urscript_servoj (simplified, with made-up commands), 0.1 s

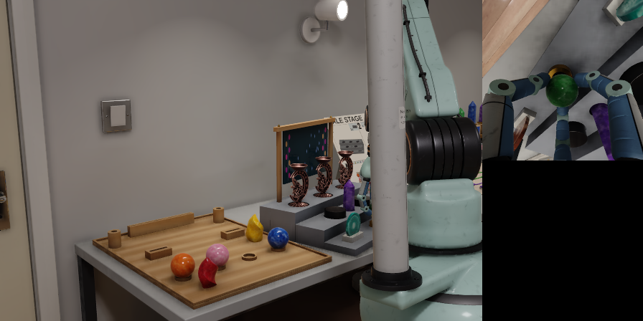R joints 40 31 113 6 32 -65, 347 -292 68, 1 1 -100, 94 33 1, 36, tips 0 -27 146, 22 13 146, -23 14 146. Torso joints 319. Base. Camera -535 857 469, 78 -60 -18, -62 -79 -2
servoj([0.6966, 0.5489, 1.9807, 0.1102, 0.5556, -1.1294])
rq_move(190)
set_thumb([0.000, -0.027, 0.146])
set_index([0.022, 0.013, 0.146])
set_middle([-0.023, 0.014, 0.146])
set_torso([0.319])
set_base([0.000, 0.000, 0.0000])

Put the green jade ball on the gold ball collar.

servoj([0.6999, 0.5585, 1.9749, 0.0958, 0.5454, -1.1184])
rq_move(216)
set_thumb([0.000, -0.006, 0.137])
set_index([-0.003, -0.002, 0.131])
set_middle([0.002, -0.001, 0.131])
